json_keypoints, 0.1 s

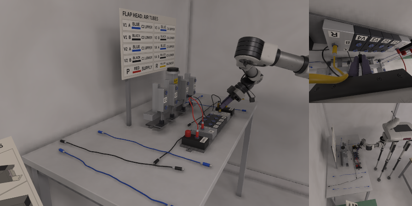R 684 -80 953, 60 35 -72, -51 86 0, 11. Base. Camera 402 1073 1300, 51 -81 -28, -85 -53 1
{"arm": {"points": [612.7, -121.8, 1039.7, 692.1, -92.8, 953.1, 676.5, -66.5, 953.0]}, "base": [0.0, 0.0, 0.000]}

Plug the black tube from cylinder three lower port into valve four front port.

{"arm": {"points": [612.9, -121.8, 1037.9, 689.5, -88.3, 951.3, 679.3, -71.1, 951.2]}}
